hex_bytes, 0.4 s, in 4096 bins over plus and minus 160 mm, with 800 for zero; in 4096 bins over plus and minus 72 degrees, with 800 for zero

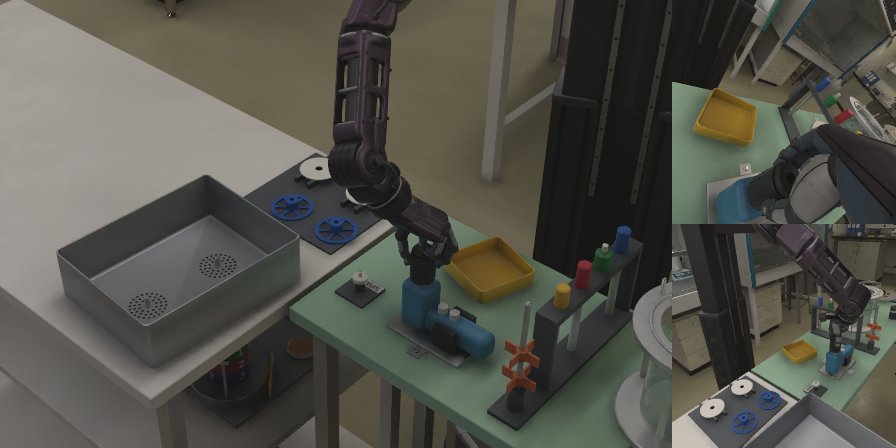R 120 1033 1253, 0 100 0, 100 0 1, 29, tips 11 17 104, 20 58 106, 5 59 105, -8 35 47, -18 35 43. Base. Camera 1164, 0 61 79, 100 1 0

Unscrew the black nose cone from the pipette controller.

7FF8007E38038055FCD32800800800800800800800800800800800800800800800800800800
